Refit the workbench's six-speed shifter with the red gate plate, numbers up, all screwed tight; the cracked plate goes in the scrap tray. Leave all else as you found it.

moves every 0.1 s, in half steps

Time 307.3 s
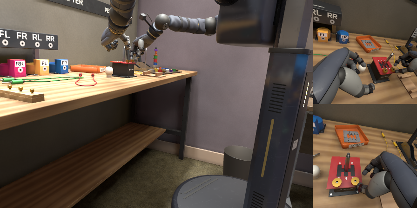C513 R470513537474594478435500576012t513527624i515564625m507544574r490541566l479539560e568464572 L461500490533557575592500460029t515484624i515422625m506457574r490460566l479461560e487450370

R471500474 L501500498
R465502480
R483502483t507506500
R511502483t505507499
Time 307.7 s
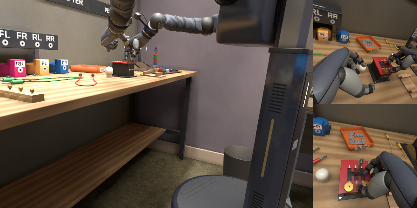C513 R465513532475594478435500576014t515526624i515566625m507544575r490541566l479539560e563465567 L460500490533557575592500460029t515484624i515422625m506457574r490460566l479461560e487450370

R518498487t501503500
R510498497t499500500 L503498503
hold
L498500499
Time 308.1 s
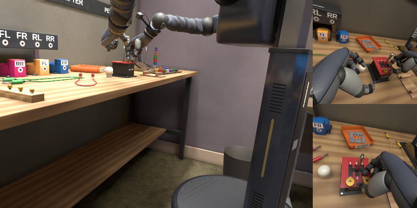C513 R467513530474594478435500576012t516528624i515566625m507544575r490541566l479539560e564466567 L461500490533557575592500460029t515484624i515422625m506457574r490460566l479461560e487450370

R500500500
hold
hold
hold
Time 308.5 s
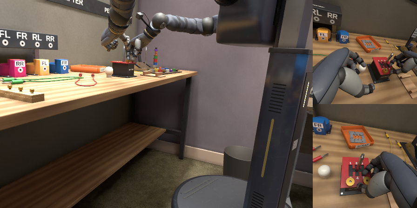C513 R467513530474594478435500576012t516528624i515566625m507544575r490541566l479539560e564466567 L461500490533557575592500460029t515484624i515422625m506457574r490460566l479461560e487450370

R508500486
R516502474e500498500
R519502495
R519500524
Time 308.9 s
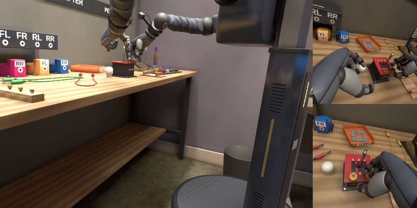C513 R470513527474594478435500576013t516528624i515567625m507544575r490541566l479539560e564465568 L461500490533557575592500460029t515484624i515422625m506457574r490460566l479461560e487450370

R530500529
R537500525i499495499
R509500531i500492499
R473500541i500493499e497492501
